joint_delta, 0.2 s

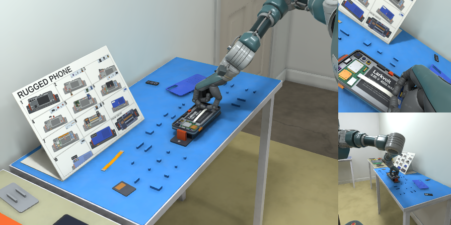R joints 73 78 -106 128 27 -58 102, 431 -262 42, 2 17 -99, 91 -42 -6, 0, tips 18 36 107, 19 53 108, 7 44 67, -10 42 59, -22 41 53. Torso joints 702. Base. Camera 456 1052 799, 7 -86 -50, -100 -6 -3

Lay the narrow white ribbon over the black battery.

R509491503488543491473500t500503498i500497498m500500500r500500500l501499501
